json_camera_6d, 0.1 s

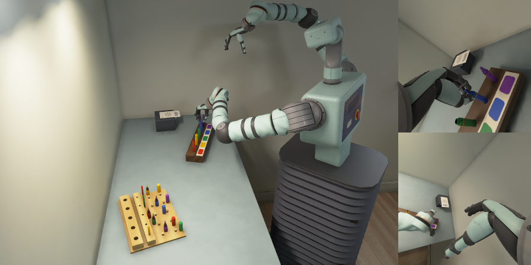R 165 -380 1493, 1 86 51, -78 -31 54, 81, tips 13 -10 103, 18 89 104, 3 90 105. L 14 -66 1720, -7 85 52, 84 33 -43, 8, tips 12 -30 104, 20 -51 105, 5 -51 105. Base. Camera 934, -2 -86 -51
{"right": {"position": [0.165, -0.380, 1.493], "rotation": [-0.628, 0.406, -0.664, -0.778, -0.312, 0.545], "gripper": 0.081, "thumb": [0.013, -0.010, 0.103], "index": [0.018, 0.089, 0.104], "middle": [0.003, 0.090, 0.105]}, "left": {"position": [0.014, -0.066, 1.720], "rotation": [0.536, -0.413, 0.736, 0.841, 0.329, -0.429], "gripper": 0.008, "thumb": [0.012, -0.030, 0.104], "index": [0.020, -0.051, 0.105], "middle": [0.005, -0.051, 0.105]}, "base": [0.000, 0.000, 0.000]}

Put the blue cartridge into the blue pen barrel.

{"right": {"position": [0.165, -0.379, 1.493], "rotation": [-0.627, 0.407, -0.664, -0.779, -0.312, 0.545], "gripper": 0.081, "thumb": [0.013, -0.010, 0.103], "index": [0.018, 0.089, 0.104], "middle": [0.003, 0.090, 0.105]}, "left": {"position": [0.014, -0.067, 1.720], "rotation": [0.536, -0.413, 0.736, 0.842, 0.329, -0.429], "gripper": 0.027, "thumb": [0.012, -0.020, 0.104], "index": [0.020, -0.060, 0.105], "middle": [0.005, -0.060, 0.105]}, "base": [0.000, 0.000, 0.000]}
